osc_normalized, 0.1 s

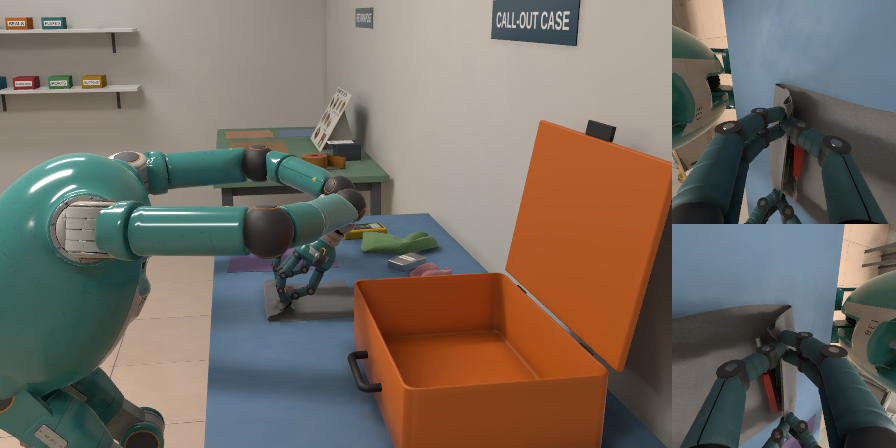R 448 -102 843, -58 0 -81, -81 1 58, 0, tips 0 -6 146, 12 3 147, -12 4 146. L 449 44 841, -59 0 -81, 81 1 -59, 0, tips 0 5 145, 12 -6 146, -12 -6 147. Base. Camera 346 -1591 1419, 13 95 -27, 99 -14 -1

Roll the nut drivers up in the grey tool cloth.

[0.000, 0.000, 0.000, -0.002, 0.003, 0.006, 1.00, 0.000, 0.000, 0.000, 0.000, 0.000, 0.000, 0.000, 0.000, 0.000, 0.000, 0.000, 0.000, 0.000, 0.000, 0.000, 1.00, 0.000, 0.000, 0.000, 0.000, 0.000, 0.000, 0.000, 0.000, 0.000, 0.000, 0.000, 0.000]
